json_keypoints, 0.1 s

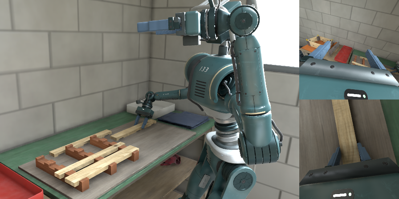R 343 -508 30, 37 44 -82, 76 -65 -1, 50. L 372 440 637, 90 -43 -12, -44 -90 -5, 110. Base. Camera 434 1098 637, -9 -96 -26, -100 8 4
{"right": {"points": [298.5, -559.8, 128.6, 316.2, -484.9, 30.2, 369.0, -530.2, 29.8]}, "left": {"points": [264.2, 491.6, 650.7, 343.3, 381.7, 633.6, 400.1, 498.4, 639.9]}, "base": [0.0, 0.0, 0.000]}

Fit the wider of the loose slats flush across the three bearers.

{"right": {"points": [297.6, -559.9, 138.6, 320.5, -489.4, 40.2, 362.7, -525.6, 39.8]}, "base": [0.0, 0.1, 0.000]}
